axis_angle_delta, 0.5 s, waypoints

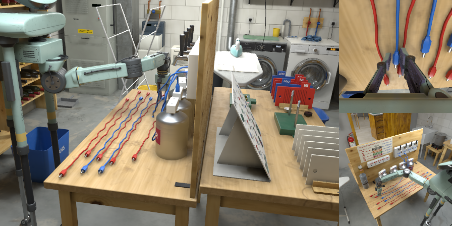R 646 504 826, 1 11 -99, -100 7 0, 22. Base. Camera 993 -1383 1458, -15 92 -36, 98 17 3

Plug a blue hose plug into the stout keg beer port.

position: 0.0 0.0 -0.6; rotation: 1.00 -0.06 -0.07 0.8; gripper: 0.0
base: 0.0 0.0 0.0
